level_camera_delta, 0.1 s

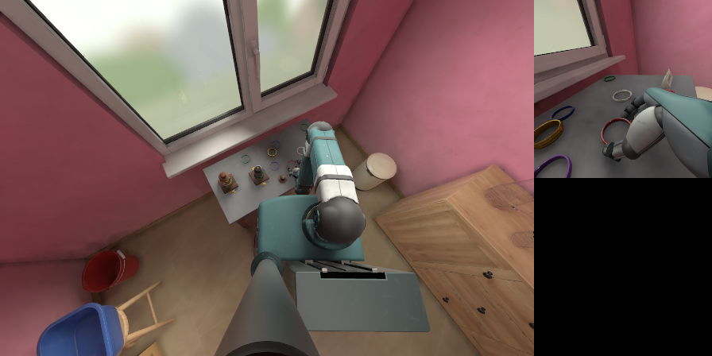R 163 1012 483, -51 62 60, 76 0 65, 37, tips 17 9 124, 16 80 125, 6 44 68. Camera 1023, 0 93 36, 100 0 0

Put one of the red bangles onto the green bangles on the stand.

R499488500499500500498t498501500i499499500m500500502
